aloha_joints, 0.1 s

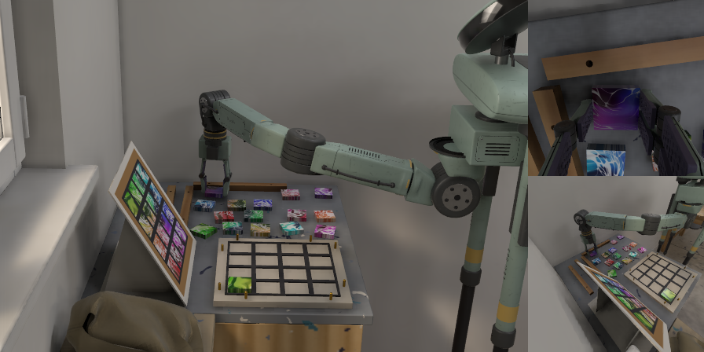R joints 3 101 93 54 79 93 40, 799 -340 29, 0 0 -100, -99 13 0, 49. Torso joints 543. Base. Camera 707 1609 847, -2 -93 -37, -100 1 3
[0.056, 1.757, 1.628, 0.948, 1.382, 1.631, 0.695, 0.41, 0.543, 0.000, 0.000, 0.000]

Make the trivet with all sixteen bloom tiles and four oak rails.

[0.026, 1.791, 1.608, 0.982, 1.361, 1.660, 0.645, 0.33, 0.543, 0.000, 0.000, 0.000]
